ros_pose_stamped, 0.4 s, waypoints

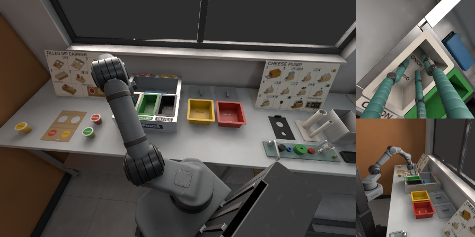R 655 -95 74, 17 -18 -97, 66 -71 25, 50. Base. Head -42 52. Camera -4 118 740, 46 -41 -79, -67 -74 0
pose: {position: {x: 0.6552, y: -0.0952, z: 0.0737}, orientation: {x: 0.923, y: 0.364, z: 0.046, w: 0.116}}
gripper: {position: 0.0497}
base: {forward: 0.0000, left: 0.0000, turn_left: 0.000}
head: {pan: -0.734, tilt: 0.903}

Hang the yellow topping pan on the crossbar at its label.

pose: {position: {x: 0.6556, y: -0.0957, z: 0.0739}, orientation: {x: 0.923, y: 0.364, z: 0.045, w: 0.117}}
gripper: {position: 0.0359}
base: {forward: -0.0002, left: -0.0002, turn_left: 0.000}
head: {pan: -0.736, tilt: 0.904}
